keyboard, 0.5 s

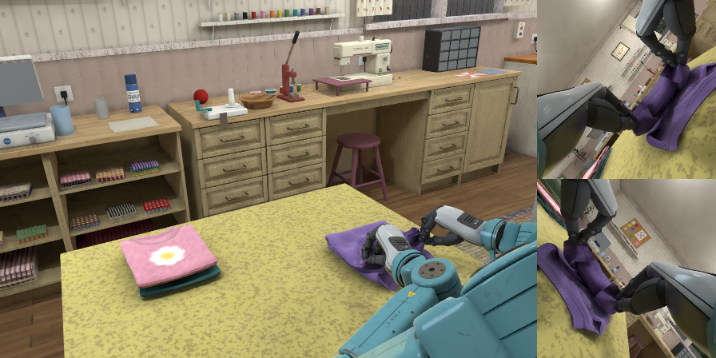R 320 485 806, -31 71 63, -55 -67 49, 0, tips 16 39 125, 22 48 125, 6 49 125. L 187 486 740, -31 72 62, 6 67 -74, 0, tips 15 -42 125, 21 -48 125, 6 -49 125. Base. Camera 547, -2 38 92, 100 5 0

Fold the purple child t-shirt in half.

R> f6 s1 L> d1 f6 s1 j1
